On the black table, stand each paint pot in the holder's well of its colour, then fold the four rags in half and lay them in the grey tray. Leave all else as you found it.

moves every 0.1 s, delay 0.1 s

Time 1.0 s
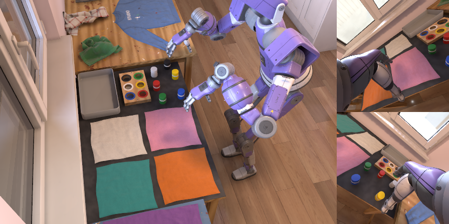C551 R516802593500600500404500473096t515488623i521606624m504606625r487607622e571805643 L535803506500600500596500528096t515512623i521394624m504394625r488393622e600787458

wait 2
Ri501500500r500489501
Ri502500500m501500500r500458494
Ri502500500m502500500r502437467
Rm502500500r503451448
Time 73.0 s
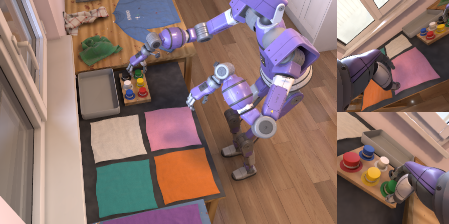C551 R458839594500600500404500473051t515513625i524580625m506580625r490540566e550797629 L535803506500600500596500527045t515484624i521425626m504424625r488423622e600787458

R500498500m500502500
R500494500 L499500499
R500487500 L499501498
R500480500 L498501497
R500472499m500499500 L497503495
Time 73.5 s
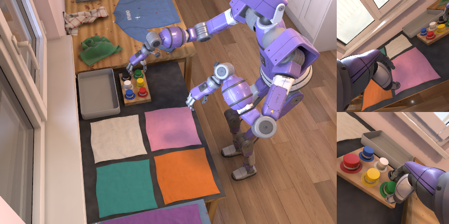C551 R458836594500600500404500473052t515513625i524580625m506581625r490540566e549796630 L534803506500600500596500527044t515483624i521424626m504424625r488423622e600787458

R501466497 L495504492
R507467490 L489509487500501500500
R514475480500501500500 L482514482500503501500
R520485471500502500500 L481515482
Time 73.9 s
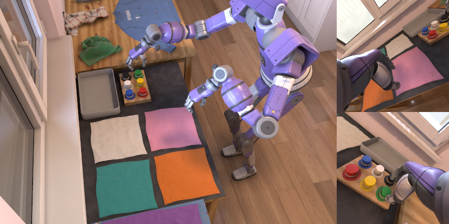C551 R459824593500600500404500473052t515513625i524580625m506581625r490540566e547794631 L532805503500600500596500527044t515483624i521424626m504424625r488423622e602787457

R523494467 L485511486500502501500
R524499465500502500500 L489508491
R523501466 L491507493500501501500
R523500465500502500500 L491507493
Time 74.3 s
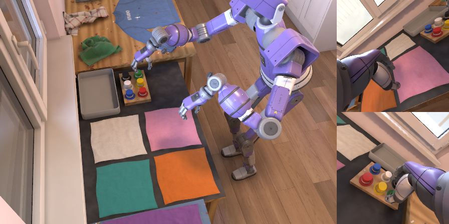C551 R469820578499600500403499476052t515513625i524580625m506580625r490540566e550799625 L525810496499600500597500524044t515483624i521424626m504424625r488423622e604786456

R524500465500502500500 L491506492500501500500
R524500465 L492506493499502500500
R524501466500502499500 L492506493
R523500466500502500500 L492506493500501501500
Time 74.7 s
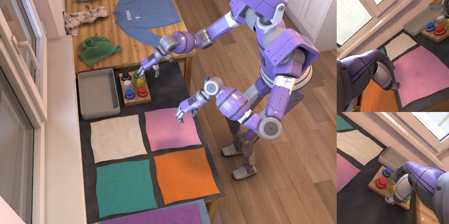C551 R477820566499600500402499478052t515513625i524580625m506580625r490540566e551802619 L522813494499600500598501522044t515483624i521424626m504424625r488423622e604786456

R524500465500502500500 L491506493
R524500465 L491506493500501500500
R524500465500501500500e502501481 L491507493500502500500
R523500465500502500500e496496487 L489509491
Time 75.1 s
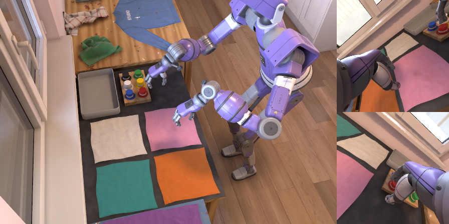C551 R487820551499600500402499481052t515513625i524580625m506580625r490540566e554804610 L518815491499600500598501521044t515483624i521424626m504424625r488424622e604786456

R523501465e491492489 L486512488500502501500
R521506466500502500500e490492490 L482517488500502501500
R519511468e493494488 L481521488500502501500
R514516473e499498487 L484522492500502500500
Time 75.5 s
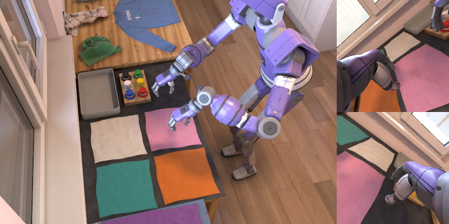C551 R497822535498600500401498484052t515513625i524580625m506580625r490540566e550801603 L511821486498600500598502518044t515483624i521424626m504424625r488423622e603787457

R509518479 L490519497
R504515487 L494513500
R502511492 L497509501
R501505496 L498504501
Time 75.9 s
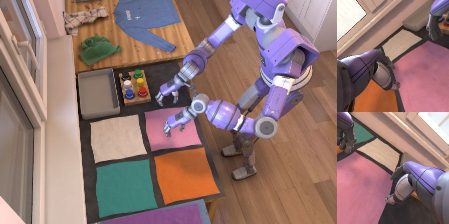C551 R500828528499600500401499484052t515513625i524580625m506580625r490540566e552802600 L508828485499600500599501516044t515483624i521424626m504424625r488424622e601789459

R501502498
hold
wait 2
Rt500498500i500502501m500501500
Rt500492501i499509502m500505501r500499508
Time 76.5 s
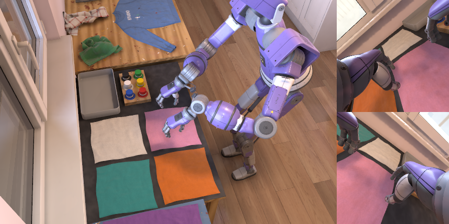C551 R500829527499600500401499483052t515513625i524580625m506580625r490540566e552802599 L507829485498600500599502516044t515483624i521424626m504424625r488424622e601789459

Rt500483501i498518501m499514501r499505532
Rt500479499i498518499m498521500r498536552
Rt500483497i498515497m498520499r496563544
Rr498554521
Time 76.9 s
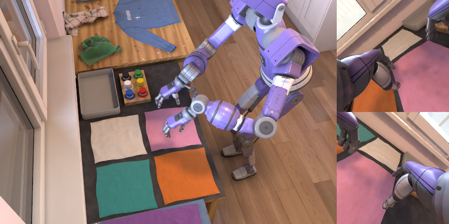C551 R500829527499600500401499483095t515492624i522602625m505602626r486573621e552802599 L507829485498600500599502516044t515483624i521424626m504424625r488424622e601789459

Rr501533501
Rr501513498
Rt501505501i500499500m500499500r501503499
Rt501511502i500494502m500493500r501493499 L500501500
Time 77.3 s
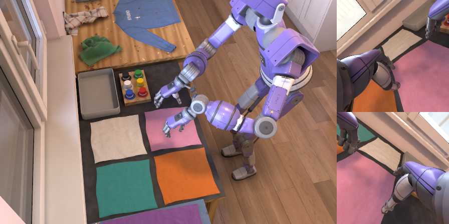C551 R500829527499600500401499483096t515489623i521605624m504606625r487606622e552802599 L507829485498600500599502516044t515483624i521424626m504424625r488424622e601789459

R500501500t500516501i500489501m500488500r500489500 L500502500
R500503500t500513500i500486501m500488500r500489500 L500503500
R500506500t500510500m500488500r500488500 L500505500
R500508500t500511500i500491500m500488500r500489500 L500507500
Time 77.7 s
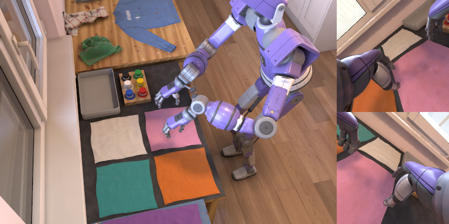C551 R500830527499600500401499483070t515506624i521591626m504592625r488591622e552803599 L507830485498600500599502516044t515483624i521424626m504424625r488424622e601790460

R500509500t500507500i500490500m500488500r500489500 L500509500
R500509500t500506500i500490500m500488500r500490500 L500510500
R500510500t500503500i500491500m500495500r500495500 L500510500
R500510500t500503500i500495500m500496500r500496500 L500510500
